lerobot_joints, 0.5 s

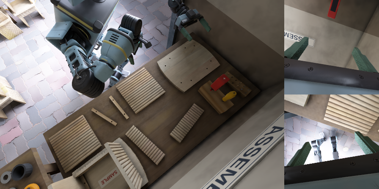R joints 142 42 -86 123 -69 96 -98, 403 -156 200, 0 0 -100, 0 -100 0, 110. L joints 152 25 -121 98 -1 -26 -54, 689 -1 294, 78 -61 -12, 60 79 -8, 110. Torso joints 303. Base. Camera 647 -582 880, -17 29 -94, 93 36 -6
{"right_j1.pos": 142.4, "right_j2.pos": 42.2, "right_j3.pos": -86.0, "right_j4.pos": 122.6, "right_j5.pos": -69.3, "right_j6.pos": 96.2, "right_j7.pos": -98.0, "right_grip.pos": 100, "left_j1.pos": 151.7, "left_j2.pos": 25.4, "left_j3.pos": -120.6, "left_j4.pos": 98.2, "left_j5.pos": -1.5, "left_j6.pos": -26.3, "left_j7.pos": -54.4, "left_grip.pos": 100, "t1.pos": 303.2, "forward.pos": 0.0, "left.pos": 0.0, "turn_left.pos": 0.0}

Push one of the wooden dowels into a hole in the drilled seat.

{"right_j1.pos": 142.5, "right_j2.pos": 42.3, "right_j3.pos": -86.0, "right_j4.pos": 122.6, "right_j5.pos": -69.2, "right_j6.pos": 96.3, "right_j7.pos": -98.0, "right_grip.pos": 100, "left_j1.pos": 151.3, "left_j2.pos": 24.4, "left_j3.pos": -123.4, "left_j4.pos": 97.5, "left_j5.pos": 6.5, "left_j6.pos": -40.4, "left_j7.pos": -50.1, "left_grip.pos": 100, "t1.pos": 302.6, "forward.pos": 0.0, "left.pos": 0.0, "turn_left.pos": 0.0}
